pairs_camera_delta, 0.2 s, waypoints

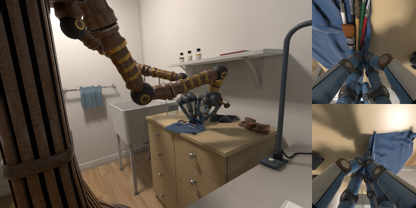R 293 81 949, -12 86 49, -96 -23 18, 5, tips 0 -9 181, 8 3 183, 0 16 181, -11 2 184. L 246 94 1046, 24 96 -16, 31 8 95, 2, tips 0 10 181, 12 -2 184, 1 -12 185, -12 0 184. Base. Camera 494, -7 -98 -18

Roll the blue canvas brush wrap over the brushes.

R: position x=+1 y=+0 z=-2 rotation rx=-0.1 ry=+0.1 rz=+0.0 grip=-5 thumb thumb_x=+0 thumb_y=+13 thumb_z=-7 index index_x=-20 index_y=-2 index_z=-10 middle middle_x=+0 middle_y=-18 middle_z=-9 ring ring_x=+23 ring_y=-1 ring_z=-12 | L: position x=+0 y=+0 z=+3 rotation rx=+0.3 ry=-0.1 rz=+0.1 grip=-2 thumb thumb_x=+0 thumb_y=-8 thumb_z=-4 index index_x=-12 index_y=+3 index_z=-6 middle middle_x=-1 middle_y=+13 middle_z=-6 ring ring_x=+13 ring_y=+1 ring_z=-6 | base forward=+0 left=+0 turn_left=+0.0
